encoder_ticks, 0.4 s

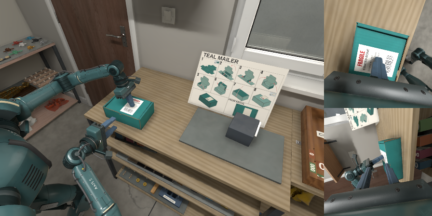R joints 47 17 -69 134 -8 -76 145, 414 72 138, 82 54 -18, -15 -9 -98, 39. L joints 80 41 -63 85 84 -94 -15, 551 197 90, 14 -22 -96, -84 -55 0, 0. Torso joints 258. Base. Camera 345 -472 701, 36 63 -69, 86 -52 -2
2578,2244,1265,3570,1952,1183,3698,39,2954,2509,1326,3018,3007,978,1880,0,258,0,0,2048

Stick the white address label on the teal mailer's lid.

2578,2245,1266,3568,1952,1186,3698,70,2949,2507,1323,3013,3006,980,1877,0,257,0,0,2048
